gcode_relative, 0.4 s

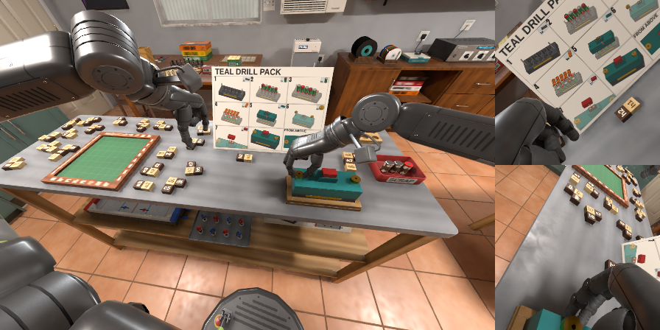R 465 -8 56, 0 -1 -100, 2 100 -1, 16, tips 14 31 124, 24 62 125, 6 61 125, -9 40 59, -21 40 53. L 420 262 171, 0 0 -100, -100 0 0, 39, tips 15 -9 124, 15 -83 125, 7 -43 74, -10 -40 66, -22 -39 60. Base. Head 18 40. Camera 133 27 419, 64 24 -73, 31 -95 -4

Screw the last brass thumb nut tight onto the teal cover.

T1 G91 G1 X-0.2 Y-0.3 Z-0.9 A0.0 B0.2 C-31.1 S1.4
T1 M100 (ring) -0.9 0.9 -1.4
T1 M100 (little) -0.4 1.0 -1.7
T2 G91 G1 X0.0 Y0.0 Z0.0 A0.0 B0.0 C0.0 S39.2
